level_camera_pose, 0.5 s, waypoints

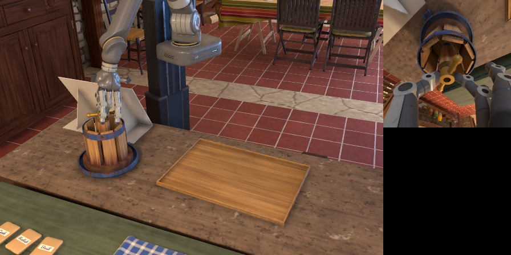R -380 707 1424, -24 96 -17, 50 -2 -87, 26, tips 0 -26 175, 30 94 176, 0 24 178, -30 94 176. Base. Camera 957, -1 49 87, 100 2 0
R405677606476596483550498413026t500500500i500500500m500500500r500500500 B500500500

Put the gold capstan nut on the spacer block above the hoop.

R405677606471596496506498400012t500521492m500467486
